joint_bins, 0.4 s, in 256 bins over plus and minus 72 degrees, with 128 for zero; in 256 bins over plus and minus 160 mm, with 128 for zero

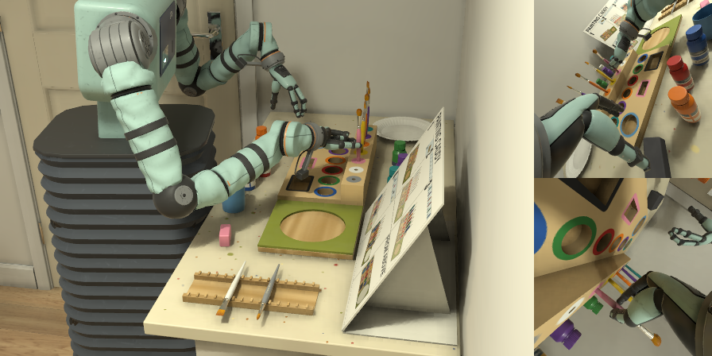R joints 20 20 -33 105 32 -31 -76, 522 -29 115, 97 7 -23, -9 99 -7, 3, tips 13 29 105, 13 51 105, 5 37 56. L joints 6 29 -7 138 76 -111 33, 351 187 120, 0 0 -100, -77 63 0, 80, tips 12 7 104, 18 -85 105, 3 -85 105. Torso joints 268. Base. Camera 425 -1572 780, -7 90 -44, 100 6 -3

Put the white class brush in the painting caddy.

114 132 132 144 127 123 134 28 127 125 128 127 131 128 128 127 130 128 128 128 128 128 128 128 251 128 128 128 128 128 128 128 128 128 128 128 128 128
